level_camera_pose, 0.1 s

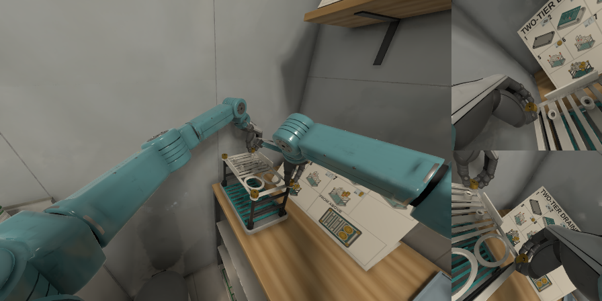R 211 323 381, -1 100 1, 74 0 67, 16, tips 15 29 124, 24 60 126, 6 61 125. L 120 323 594, 0 100 0, -78 0 -63, 16, tips 15 -31 124, 24 -62 125, 6 -63 125. Base. Head 34 29. Camera 508, 0 49 87, 100 0 0
R553581345499600501574500567016t500500500i500500500m500500500 L530581398500600500422500437016t500500500i500500500m500500500 B500500500 E500500

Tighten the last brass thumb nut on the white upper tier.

R553581345499600501572500569016t500499500i500501500m500501501 L530580398500600500423500436017t500501500i500499500m500499500
